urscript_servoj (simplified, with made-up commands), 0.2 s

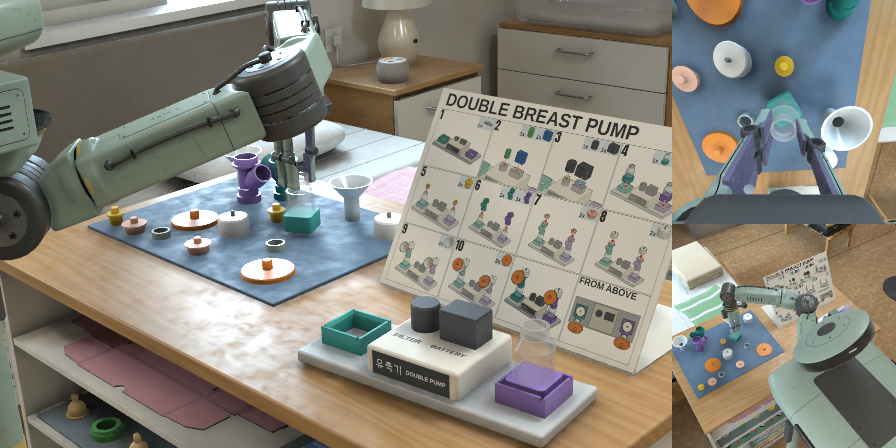R joints 43 108 -86 94 108 -92 -33, 748 51 107, 0 0 -100, 100 -9 0, 30. Torso joints 618. Base. Camera -326 -1173 634, 64 68 -35, 71 -70 -5
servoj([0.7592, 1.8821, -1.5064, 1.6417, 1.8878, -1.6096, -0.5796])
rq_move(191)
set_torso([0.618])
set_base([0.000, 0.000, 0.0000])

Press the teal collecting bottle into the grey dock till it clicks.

servoj([0.8241, 1.9067, -1.4471, 1.6667, 1.9207, -1.6544, -0.5823])
rq_move(212)
set_base([0.000, 0.000, 0.0001])
